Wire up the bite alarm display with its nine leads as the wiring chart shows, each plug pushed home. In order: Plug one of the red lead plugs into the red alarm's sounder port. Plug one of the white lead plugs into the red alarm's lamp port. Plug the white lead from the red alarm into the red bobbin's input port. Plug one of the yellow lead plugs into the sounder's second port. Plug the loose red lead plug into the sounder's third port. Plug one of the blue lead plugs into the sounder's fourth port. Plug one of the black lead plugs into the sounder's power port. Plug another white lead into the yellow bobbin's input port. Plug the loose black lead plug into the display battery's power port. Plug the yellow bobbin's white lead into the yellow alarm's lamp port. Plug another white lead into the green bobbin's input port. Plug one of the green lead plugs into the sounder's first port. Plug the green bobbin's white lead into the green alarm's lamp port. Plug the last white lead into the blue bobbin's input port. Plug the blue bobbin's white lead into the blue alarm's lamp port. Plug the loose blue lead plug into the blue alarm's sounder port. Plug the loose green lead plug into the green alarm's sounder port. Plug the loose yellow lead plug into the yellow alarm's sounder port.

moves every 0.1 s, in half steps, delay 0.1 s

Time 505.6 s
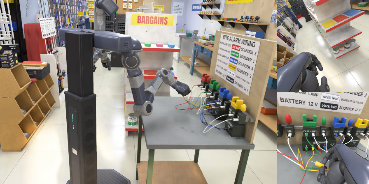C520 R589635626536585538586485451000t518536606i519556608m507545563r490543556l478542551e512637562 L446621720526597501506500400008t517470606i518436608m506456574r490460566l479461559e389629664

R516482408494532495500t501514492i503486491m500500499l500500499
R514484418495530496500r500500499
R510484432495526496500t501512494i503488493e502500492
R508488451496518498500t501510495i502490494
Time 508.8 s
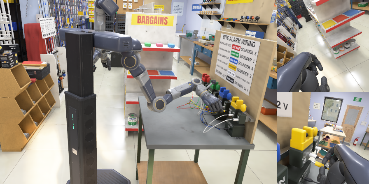C520 R627635552552581472505464407000t518535606i519556608m507545562r490543555l478542550e532628558 L446621720526597502506500400008t517470606i518436608m506456574r490460566l479461559e389629664

R503504499
hold
hold
R501498498500500504500e511492494
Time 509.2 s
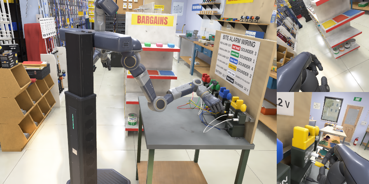C520 R628636552552581472506464407000t518535606i519556608m507545562r490543555l478542550e532627558 L446621720526597502506500400008t517470606i518436608m506456574r490460566l479461559e389629664

R503498499498502508500
R505496498499504511500
R507498499500504513500
R507496499499504513500
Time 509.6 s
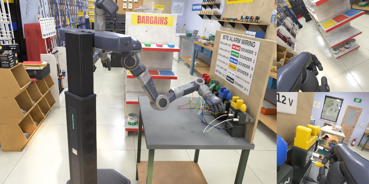C520 R630636552546584471506464407000t518535606i519556608m507545562r490543555l478542550e536625558 L446621720526597501506500400008t517470606i518436608m506456574r490460566l479461559e389629664

R508496502500502509500
R506498501
R507498499
R507498499
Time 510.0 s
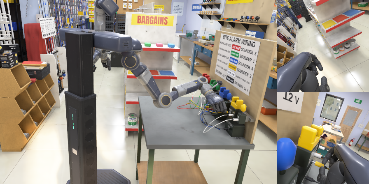C520 R631636552541586470507464407000t518535606i519556608m507545562r490543555l478542550e540622559 L446621720526597502506500400008t517470606i518436608m506456574r490460566l479461559e389629664

R509498500500502500500
R514498502499504497500
R518498504499506497500t500510495i502490494l501500501
R519498502499504497500t501512494i502488493m500500501
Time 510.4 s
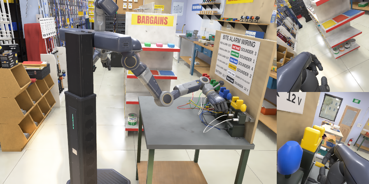C520 R634636552541586469504464407000t518535606i519556608m507545562r490543555l478542550e542620560 L445621720526597502506500400008t517470606i518436608m506456574r490460566l479461559e389629664

R516500503499502497500t502514493i503486492
R514500502t503515492i503484490
R514498504501500498500t505517490i502482487
Rt505519489i504481486
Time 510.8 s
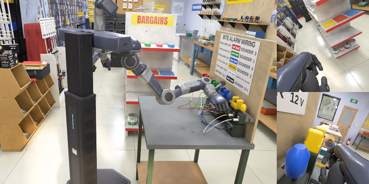C520 R635636552540585467501464407000t515536606i518556609m507545563r490543555l478542551e544618562 L445621720526597501506500400008t517470606i518436608m506456574r490460566l479461559e389629664

R513498501
hold
R514498502t506518489
R516498503
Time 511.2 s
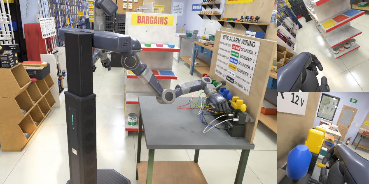C520 R636636552540585467501464407000t514536605i518556609m507545563r490543555l478542551e545617562 L445621720526597501506500400008t517470606i518436608m506456574r490460566l479461559e389629665

hold
R512498503
R514498504
hold
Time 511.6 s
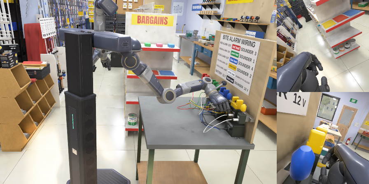C520 R637636552540585467501464407000t514536605i518556609m507545563r490543555l478542551e546616563 L445621720526597501506500400008t517470606i518436608m506456574r490460566l479461559e389629665

hold
R515498505
R514498504
R506498501
R499498497
R496498498
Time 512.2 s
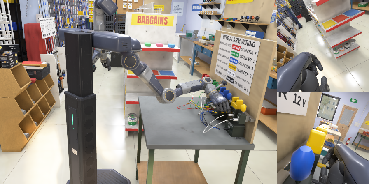C520 R637636552541585467501464407000t514536605i518556609m507545563r490543555l478542551e546616563 L445621720526597501506500400008t517470606i518436608m506456574r490460566l479461559e389629665

hold
hold
hold
Rt503514492i503485490
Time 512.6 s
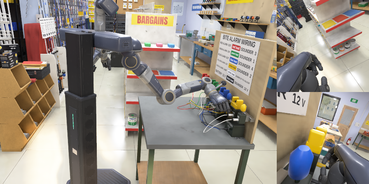C520 R637636552541585468501464407000t515536606i518556609m507545563r490543555l478542551e545617562 L446621720526597502506500400008t517470606i518436608m506456574r490460566l479461559e389629664

Rt501505497i501495497
R501498498t500499500i500501500
Rt500498500i499502500
Rt500496501i499503500
Rt500495500i499504499
Rt501494501i499507499m500499505r500498504l501498503
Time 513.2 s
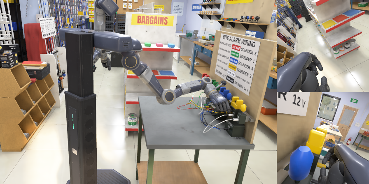C520 R637636552541585468501464407003t515534606i518558609m507545563r490543555l478542551e545617562 L446621720526597501506500400008t517470606i518436608m506456574r490460566l479461559e389629664

Rt502498500i500505499m500500506r500499503l500499503
Ri500502500m500500506r500498507l501498505
Rm499500506r500499504l500499503
Rt501501500
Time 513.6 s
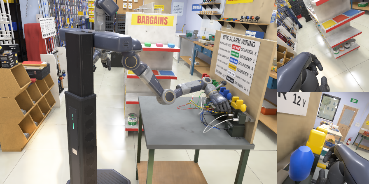C520 R637636552541585468501464407010t516529606i518564608m507545569r490541559l478541554e545617562 L446621720526597502506500400008t517470606i518436608m506456574r490460566l479461559e389629664

Rm500499504r500500502l500500502
Rm500500502r500500502
R496496500m500500501r500500502
R494492499r500500502l500500502
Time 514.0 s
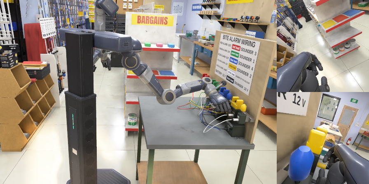C520 R637636552541585467501464407009t517530606i518564608m506544574r490541563l478540557e545617562 L446621720526597502506500400008t517470606i518436608m506456574r490460566l479461559e389629664

R486482498r500500502
R475474497
R460466497l501499501
R444462496
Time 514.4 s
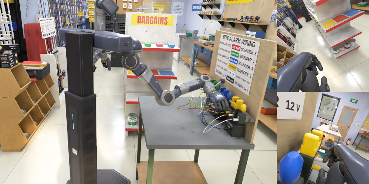C520 R633632552541585468501464407009t517530606i518564608m506544574r490541566l478540559e543618561 L446621720526597502506500400008t517470606i518436608m506456574r490460566l479461559e389629664

R427464495
R417468494
R410472493
R408476494e446534501
